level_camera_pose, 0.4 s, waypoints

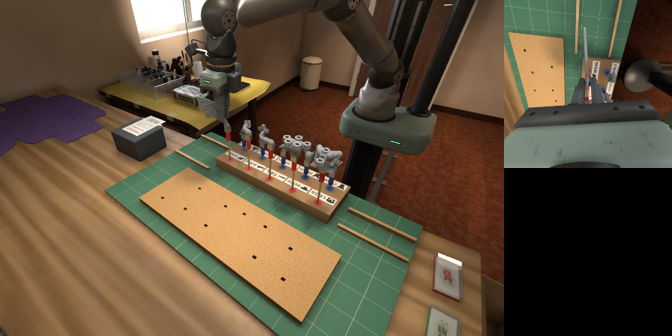R -75 309 627, -4 100 4, 47 -2 89, 10. Base. Camera 491, 0 61 79, 100 0 0
R481577407496600504547498589010 B500500500

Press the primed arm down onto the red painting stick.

R481576407496600504547498588018
